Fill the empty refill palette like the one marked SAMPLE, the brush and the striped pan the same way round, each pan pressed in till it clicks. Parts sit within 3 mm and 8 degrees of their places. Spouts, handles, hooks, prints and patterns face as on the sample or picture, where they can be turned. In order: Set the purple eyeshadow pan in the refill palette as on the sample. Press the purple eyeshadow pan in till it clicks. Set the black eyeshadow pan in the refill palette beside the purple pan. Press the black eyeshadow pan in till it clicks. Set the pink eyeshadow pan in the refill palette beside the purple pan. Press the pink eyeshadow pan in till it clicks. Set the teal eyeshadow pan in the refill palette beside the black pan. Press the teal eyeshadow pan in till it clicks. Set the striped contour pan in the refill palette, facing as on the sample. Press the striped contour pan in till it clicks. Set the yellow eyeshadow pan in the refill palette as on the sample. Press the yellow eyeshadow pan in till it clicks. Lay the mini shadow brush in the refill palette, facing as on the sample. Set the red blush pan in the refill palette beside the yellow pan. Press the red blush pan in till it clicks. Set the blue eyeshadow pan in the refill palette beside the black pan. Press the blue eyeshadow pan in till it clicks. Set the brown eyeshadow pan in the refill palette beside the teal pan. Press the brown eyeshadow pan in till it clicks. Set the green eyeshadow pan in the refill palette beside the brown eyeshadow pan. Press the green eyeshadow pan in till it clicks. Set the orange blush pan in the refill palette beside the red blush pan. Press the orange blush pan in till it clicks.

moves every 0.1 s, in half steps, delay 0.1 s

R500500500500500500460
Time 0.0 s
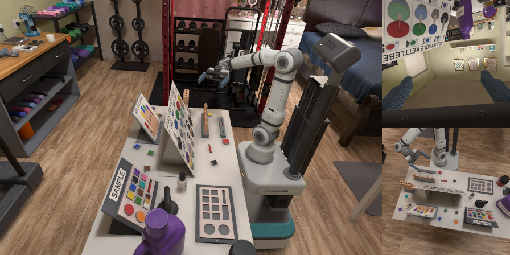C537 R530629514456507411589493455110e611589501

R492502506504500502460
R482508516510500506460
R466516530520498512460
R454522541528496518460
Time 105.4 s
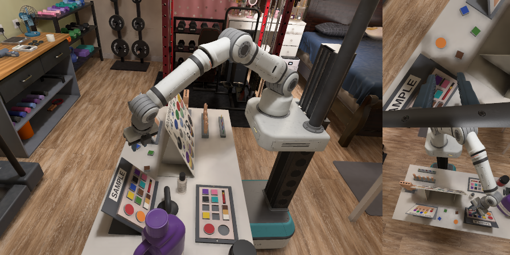C537 R456656423484593532585497553034e537565452

R465558582498554502500
R471560584498554502500
R473562586498556502500
R477562590498556502500
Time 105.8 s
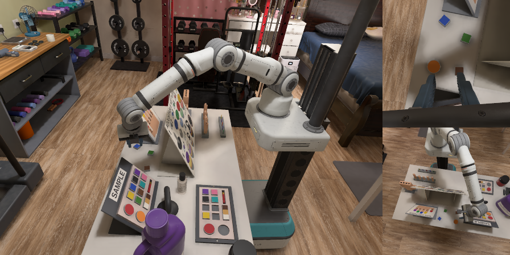C537 R450667439494594534598498521034e530572457

R479564590498554502500
R483566590498552502500
R483566588498550502500
R485562584498544502500
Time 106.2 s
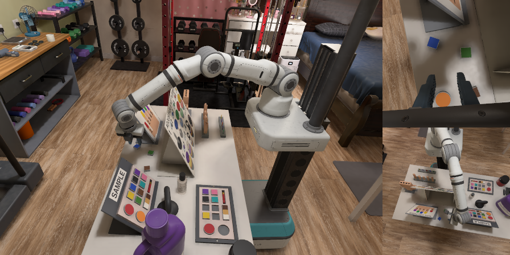C537 R446682459508594532598499478034e520585469

R485558576500540502500
R487550562500532502500
R489542550500526500500
R490528536500518500500
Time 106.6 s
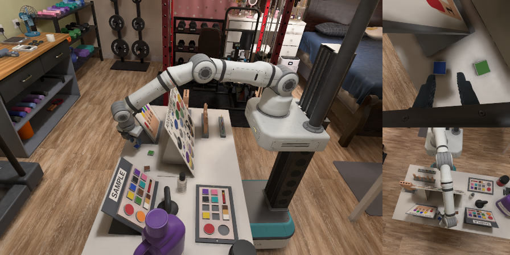C537 R443692472514595529590500457034e516593475

R494518524500512500500
R498508510
hold
hold
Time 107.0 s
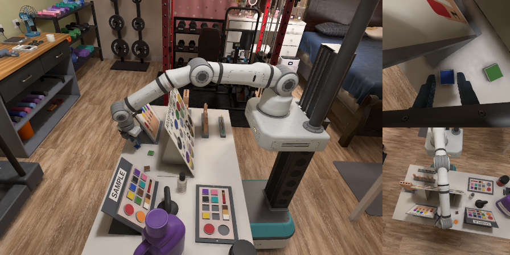C537 R442695476516595528587500450034e514599479

R500498500
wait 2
R502508502500502502500
R504518504
R504524504500502500500
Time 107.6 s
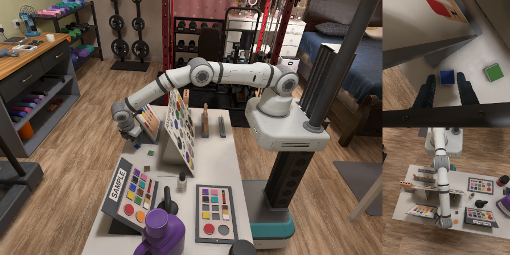C537 R442696476516595528587501450034e514599479

R502524504500502500500
R500518502
R502512502
hold
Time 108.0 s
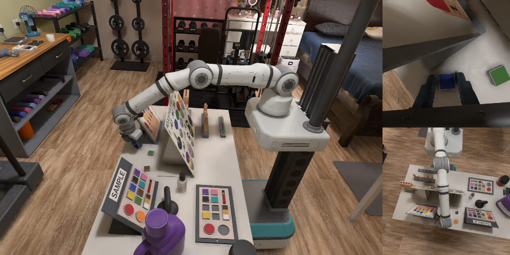C537 R443701477516595528586501449034e514601479

hold
hold
R500498500500500500488
hold
hold
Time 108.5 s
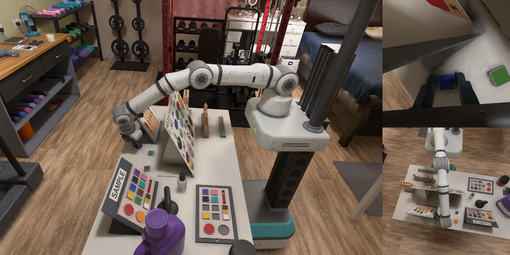C537 R443701477516595528586501449029e514602479

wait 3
R500500500500500500494
hold
hold
R500486490500492500500
R498470480500484500500
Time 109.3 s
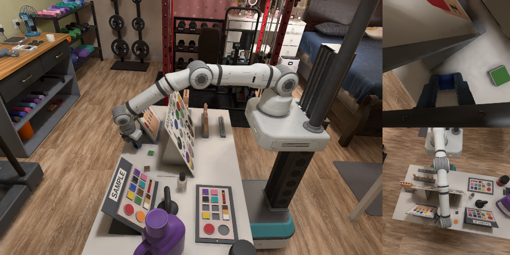C537 R443700477516595528587500451026e514601479

R496448468500472502500
R493436458498462502500
R493426446498452502500
R495424436498446500500
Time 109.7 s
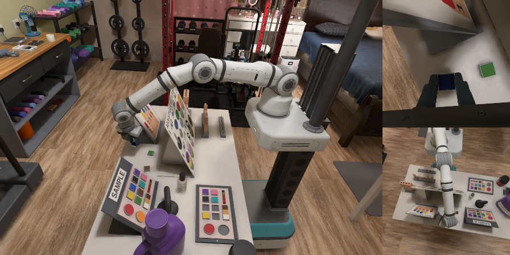C537 R442690470508595530595501470026e516593475

R497428428500444502500
R497434426498442502500
R499440424498442502500
R503446424498442500500
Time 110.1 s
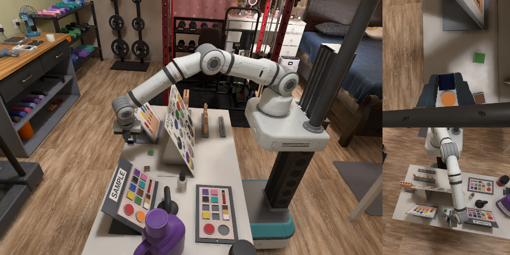C537 R441676455495595530599502510026e522581468

R509454422498444500500
R511458422498444500500
R515462424498442500500
R519466424496442500500
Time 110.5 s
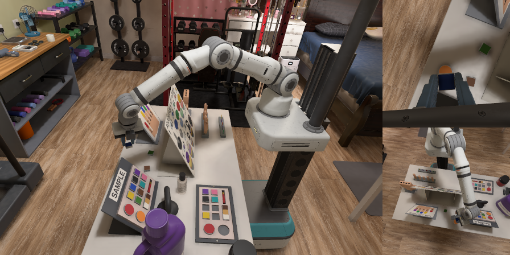C537 R442667439483595525587503549026e528572462

R525472424496442500500
R531476426496442500500
R537482426498442500500
R543486429498444500500
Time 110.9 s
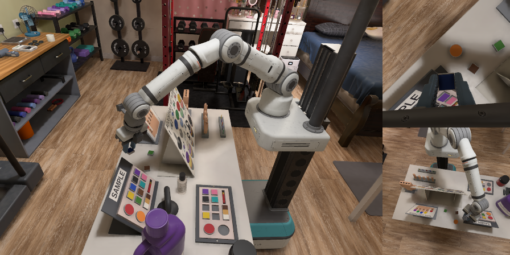C537 R448661423475596514560504580026e534565458

R549490433498444500500
R555494439498442498500
R561498443498442498500
R563502447498442498500
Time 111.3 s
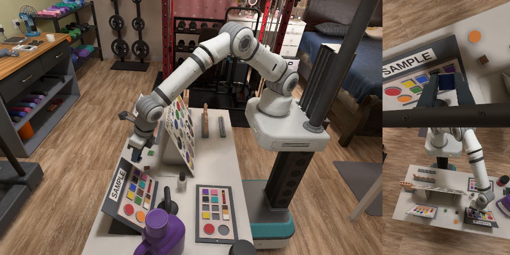C537 R458659410472596502522505597026e541558455

R567506453498442498500
R571510457498442498500
R574514463498442498500
R576518467498442498500
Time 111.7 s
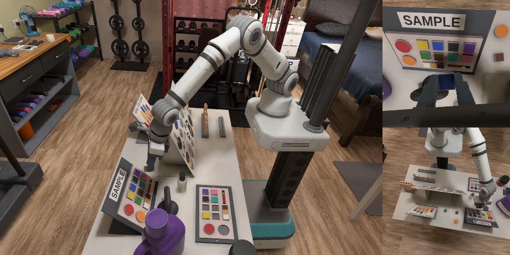C537 R472661400475596489481506598026e547552453

R578522471498442498500
R580526475500442496500
R582530479500442496500
R580534481500442498500
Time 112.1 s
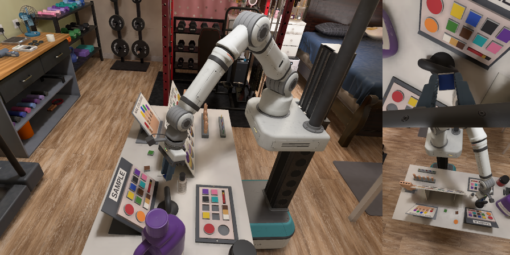C537 R491667394484597479440507579026e553548451

R582540485500440498500
R582546485500440498500
R580552489500442498500
R580556491500442498500
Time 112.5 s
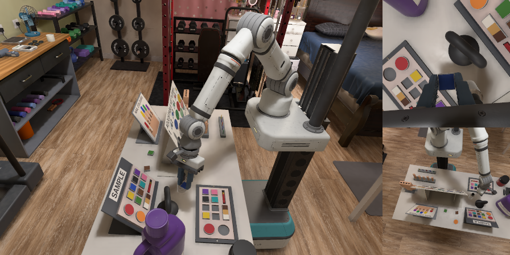C537 R505675391493597475415508553026e554548449

R576560493500444498500
R568562493500448498500
R556558493502456498500
R546550495502466500500
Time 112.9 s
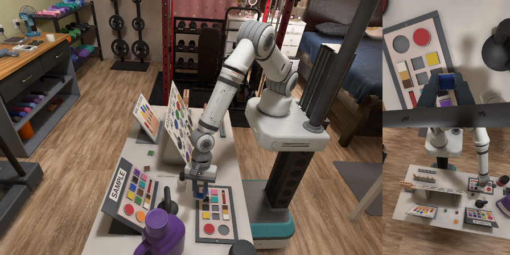C537 R520687390504597475402509517026e555553443

R532536496500476500500
R520524498500484500500
R510512500
R504504500500496500500
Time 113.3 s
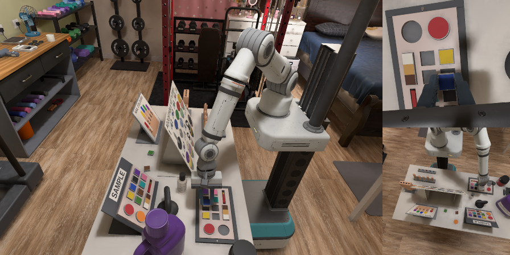C537 R526694389508597477400509502026e554558439

hold
hold
R498508502498502500500
R496518502496502500500
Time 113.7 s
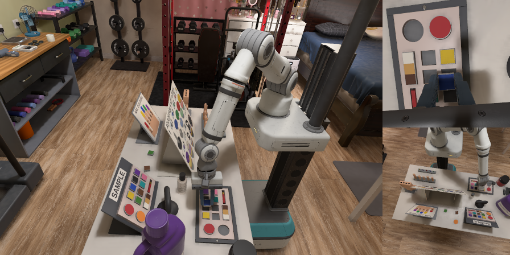C537 R526694389508597477400509501026e554558439

R498520500
R498514496
R500510494
R500510492
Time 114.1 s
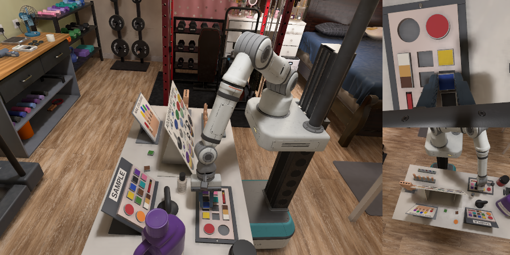C537 R526698389508597475400509501026e553561438

R496506492
R494504494
R496504494
hold
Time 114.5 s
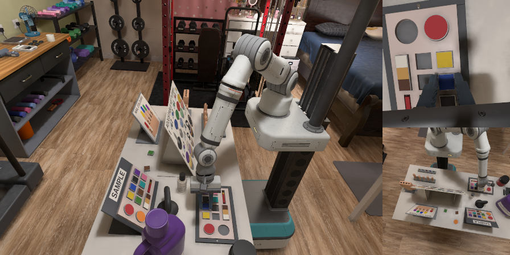C537 R525699388509597476400509502026e552562437

R496504494
hold
R496502494
hold
R496502494498500502510
R496502494498500500508
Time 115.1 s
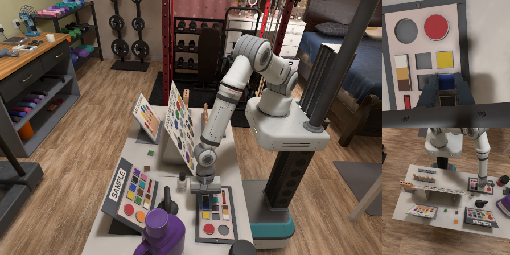C537 R526700388509597476400509501026e552563437

R498502496
hold
R502498502
R504490502
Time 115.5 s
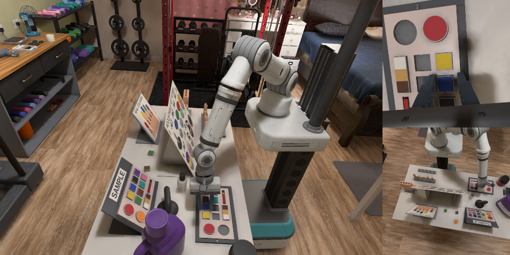C537 R525700388509596475400510501034e552563437

R508484500
R526486498
R540492496
R532502496
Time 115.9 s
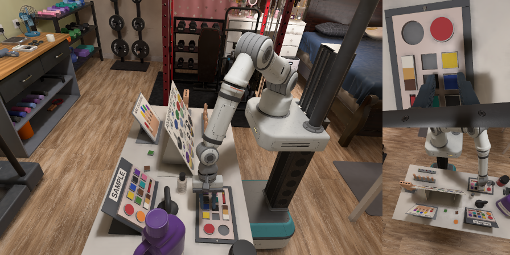C537 R529698388509596475400509501034e554561437

R514512500
R502520500
R500524500
R500530500500500500500
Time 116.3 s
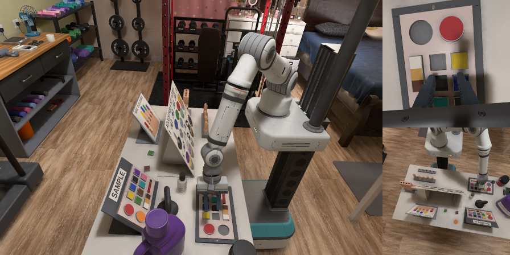C537 R532699387508596475400508501034e555561435

R500534500
R500534500
hold
hold
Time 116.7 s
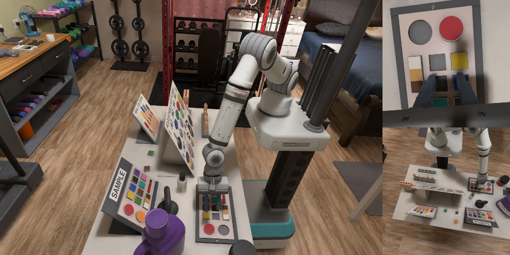C537 R532699387506596474400507501033e555561435

R500516500
R500498502502498494500
R490470504502490496500
R478440508502478498506
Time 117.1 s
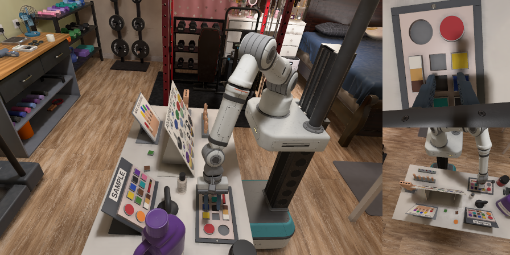C537 R531699387508597475400508500034e556560436

R460416510504466500500
R440414511504458502500
R420424509504452502500
R408438509504450504500
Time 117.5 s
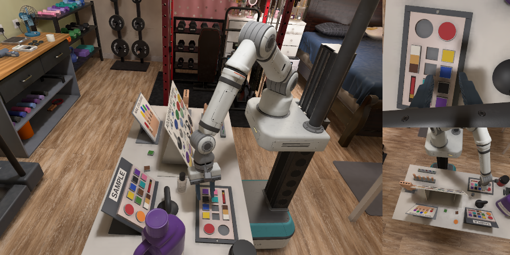C537 R522682389513597480403507475040e555553442

R400454509504448504500
R396466511504446506500
R394476517504446506500
R394482521502446506500
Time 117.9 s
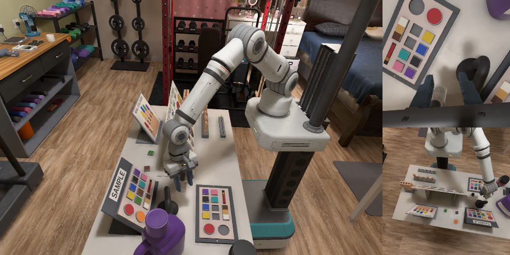C537 R501673391516598488419506441040e548557446

R398488529500444506500
R400492537500444506500
R405494549500446506500
R411498559500446506500
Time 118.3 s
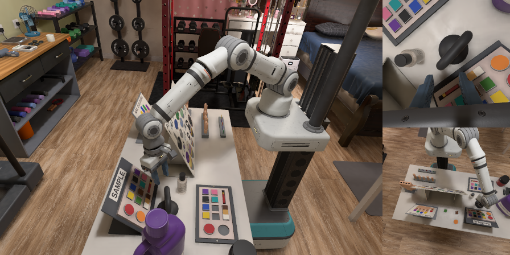C537 R480671398515599496448504415040e539567448

R419500575498446506500
R431502587498446506500
R447506599498448506500
R461514604498448504500
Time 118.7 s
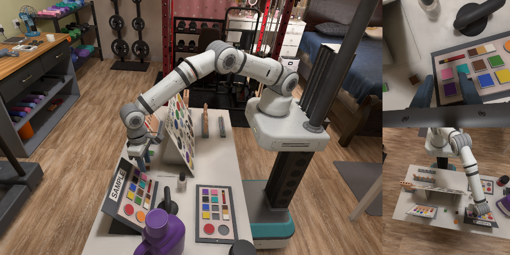C537 R464671414512599500484502401040e531574455

R477530602498452504500
R489548596498456504500
R501566574498470502500
R505578550500482502500
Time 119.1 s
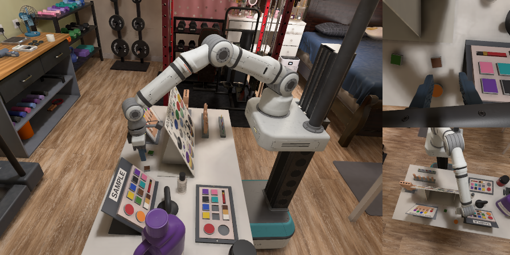C537 R460678434510600502517500401040e527571464

R502576526
R500564508500498500500
R500546502
R500532500
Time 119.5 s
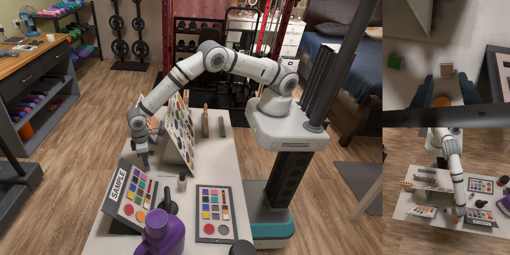C537 R460693439510600502522500402040e524577466

R500514498
hold
hold
R500500500
R500502500
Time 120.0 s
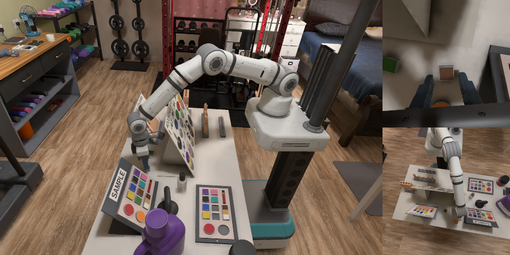C537 R460696439510600502521500402040e523580465

R500508502500502500500
R502516502500506500500
R502524504500508500500
R502524502
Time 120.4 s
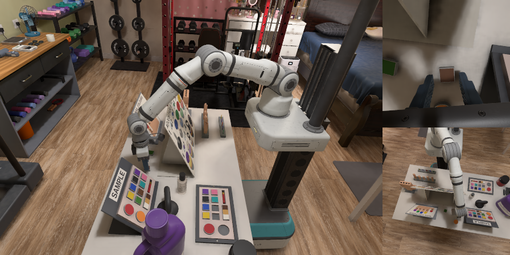C537 R461699439510600502518500402040e522582465

R500518502
R500512500500502500482
hold
R502502498
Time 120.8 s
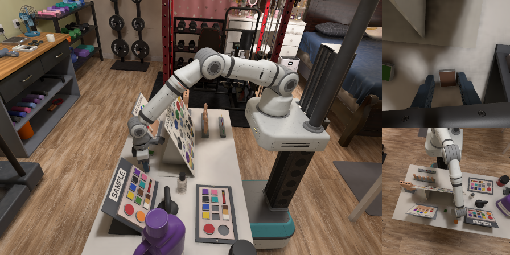C537 R461702440510600502517500401033e522584465

hold
R502498496
R500498498
R500498500500500500494
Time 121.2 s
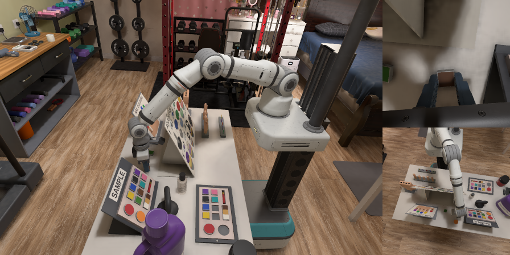C537 R461702439510600502517500401027e522584465

R500500500
R500500500
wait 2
R498482500
R496464498
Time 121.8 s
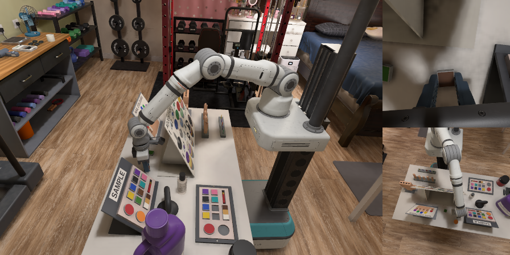C537 R461702439510600502517500401027e522584465

R494440494500502502500
R494426488502504502500
R494406476502504502500
R496398466504504502500
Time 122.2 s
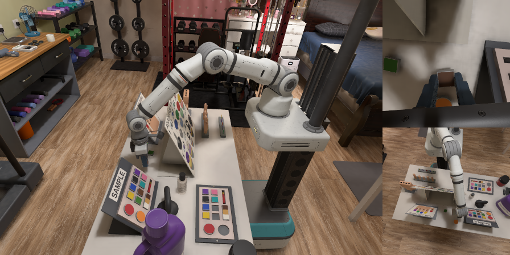C537 R459691438509600502515501401027e524578465

R499398450504506502500
R507408436502506502500
R519424420502506502500
R533442412502506502500
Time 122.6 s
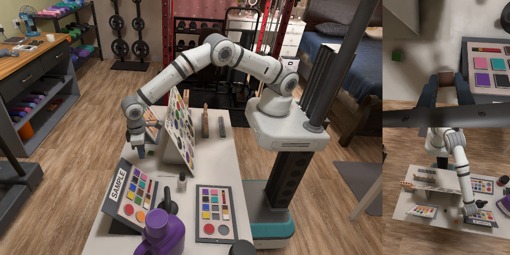C537 R460669426507600504511503401027e531568460

R549466407504506502500
R561484409504506502500
R575502417502506502500
R587512429502506502500
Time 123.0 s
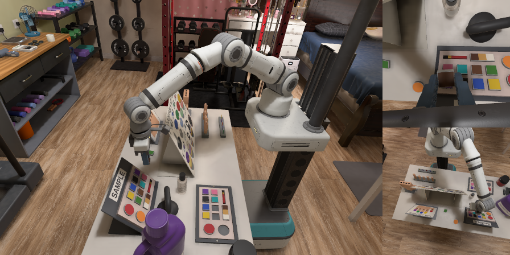C537 R468663410506600506507506400027e536566453

R597522445502506504500
R599528457502506504500
R604534471502506504500
R604538481502506504500
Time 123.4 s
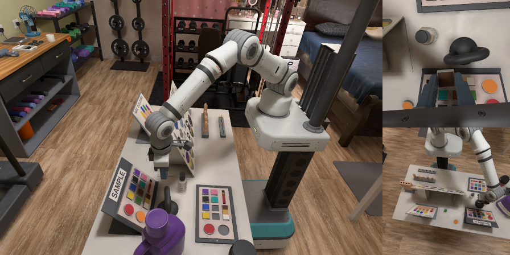C537 R490668396503600507502507400027e548559444

R606544489504506504500
R604548493
R600554493502502502500
R594560493500502502500
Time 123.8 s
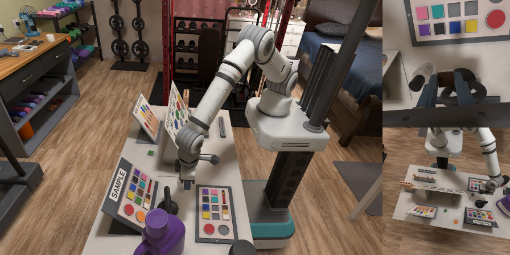C537 R509676394501600509499509400027e555555440

R586564491
R574564489
R558558487500500500500
R546550487
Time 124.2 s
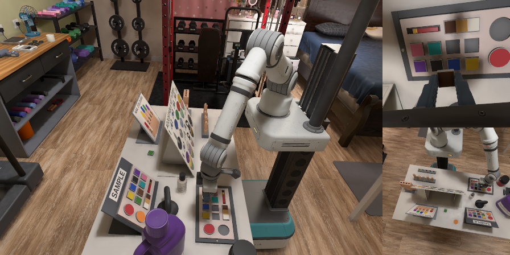C537 R527688392500600509498509400027e561557434

R530536488
R520524492
R508512496
hold
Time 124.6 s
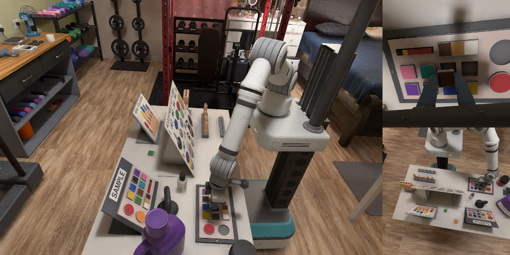C537 R534697390500600510498510400027e563562429

hold
hold
R502504500500500498500
R504510498500500496500
R504512498
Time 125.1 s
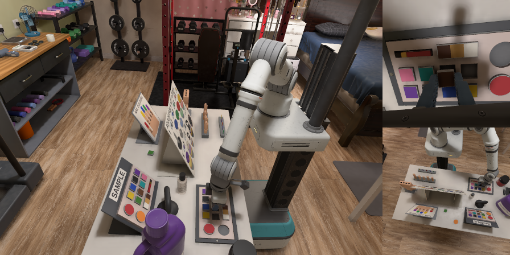C537 R534698390501600509498509400027e563563428

R504510500
R506506498
R508504496
R508506496
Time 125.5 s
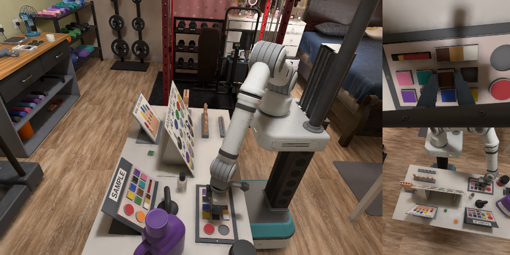C537 R535699389501600509498509400027e563564428

R504504498
hold
R502502498
hold
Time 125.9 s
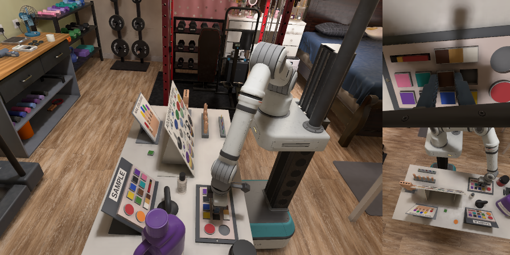C537 R536700389501600510498510400027e563565427

hold
R502502498500500498510
R502502498500500498506
hold
R500498502
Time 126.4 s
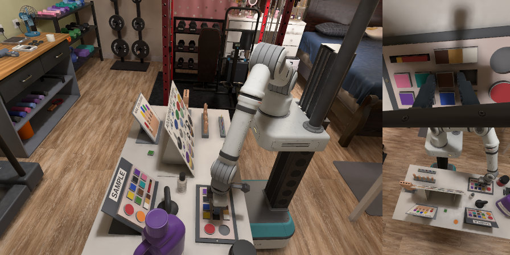C537 R536701389502599510498510401034e563565427

R500490504
R502482508
R508484524
R514492538
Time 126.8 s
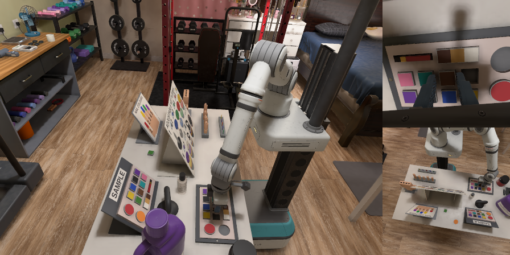C537 R536698390502600510498510400033e563563428

R512504530
R504510512
R500520502
R500524500
